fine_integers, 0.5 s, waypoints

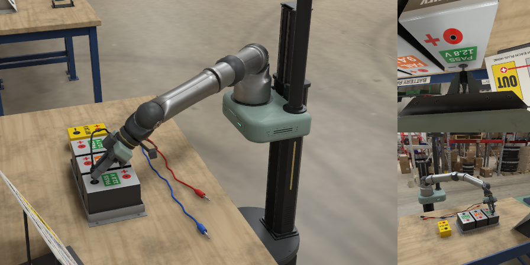R 738 460 981, 71 -6 -70, 9 100 0, 16. Base. Camera 939 1844 1824, -31 -83 -46, -94 34 0
73755,45978,98079,1034,23448,-443,1649,0,0,0

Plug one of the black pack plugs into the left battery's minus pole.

73830,46026,95974,1099,23629,-467,0,0,-47,0
